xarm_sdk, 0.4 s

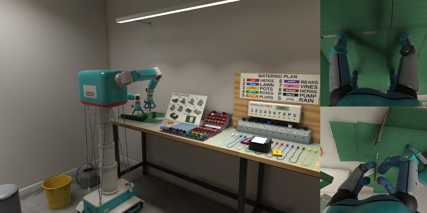R 481 -109 961, 1 6 -100, 57 82 6, 6, tips 0 0 123, 20 0 91, 0 19 91, -20 0 91. L 500 81 862, 0 0 -100, 71 70 0, 126, tips 0 73 123, 73 0 123, 0 -73 123, -73 0 123. Base. Camera -1204 -1672 1454, 75 63 -20, 64 -77 -2
right.set_servo_cartesian([480.7, -108.9, 961.4, 176.6, -1.5, 145.2])
right.set_gripper_position(42)
right.move_thumb(0.0, -0.2, 122.8)
right.move_index(19.7, 0.0, 90.5)
right.move_middle(0.0, 19.4, 90.7)
right.move_ring(-19.7, 0.0, 90.5)
left.set_servo_cartesian([499.8, 81.4, 862.3, -179.9, 0.1, 134.6])
left.set_gripper_position(850)
left.move_thumb(0.0, 73.0, 122.8)
left.move_index(72.8, 0.0, 123.1)
left.move_middle(0.0, -72.7, 123.3)
left.move_ring(-72.7, 0.0, 123.1)
base.move(0.0, 0.0, 0.0)

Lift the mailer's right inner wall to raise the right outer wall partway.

right.set_servo_cartesian([478.0, -84.3, 934.7, 180.1, 0.0, 139.7])
right.set_gripper_position(41)
right.move_index(19.8, 0.0, 90.5)
right.move_middle(0.0, 19.7, 91.0)
right.move_ring(-19.8, 0.0, 90.5)
left.set_servo_cartesian([496.9, 79.8, 848.0, -179.4, 0.8, 134.7])
left.set_gripper_position(791)
left.move_thumb(0.0, 65.0, 125.8)
left.move_index(57.9, 0.0, 127.1)
left.move_middle(0.0, -71.1, 124.1)
left.move_ring(-70.7, 0.0, 124.1)
